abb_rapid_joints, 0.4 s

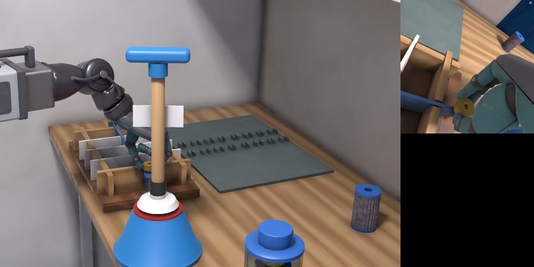R joints -17 89 38 -20 -57 38, 656 150 92, 1 3 -100, 97 -24 0, 18, tips 15 30 122, 24 62 123, 6 65 124, -8 29 71, -16 31 61. Torso joints 622. Base. Camera 329 -1124 683, 30 88 -37, 95 -32 2
MoveAbsJ [-17.5,88.8,37.6,-20.5,-57.1,38.1], vmax, fine, tool0;
g_MoveTo 18.5;
Set_thumb [15.0,30.2,121.7];
Set_index [24.1,62.0,122.8];
Set_middle [6.5,65.4,123.6];
Set_ring [-8.4,29.4,71.3];
Set_little [-16.3,30.7,61.4];
Set_torso [622.3];
Set_base [0.0,0.0,0.0];

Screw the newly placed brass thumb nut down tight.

MoveAbsJ [-23.7,89.0,98.4,-36.9,-83.0,85.1], vmax, fine, tool0;
g_MoveTo 3.7;
Set_thumb [17.0,47.3,115.6];
Set_index [21.7,50.3,119.8];
Set_middle [5.4,53.8,119.5];
Set_ring [-8.3,28.7,65.1];
Set_little [-16.4,31.1,57.9];
